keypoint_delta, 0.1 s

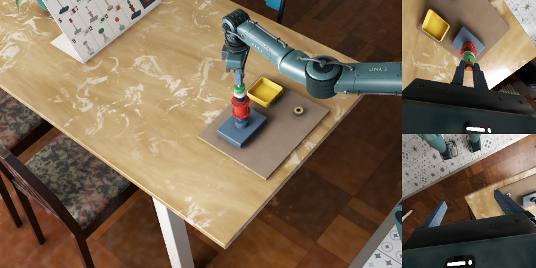R 507 1209 1312, 0 100 0, -79 0 -61, 110. L -10 1326 1270, 0 100 -1, -26 -1 -97, 19. Camera 1573, -7 78 63, 100 9 0

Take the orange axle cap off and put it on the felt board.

R500500500 L512489485506501519496501481
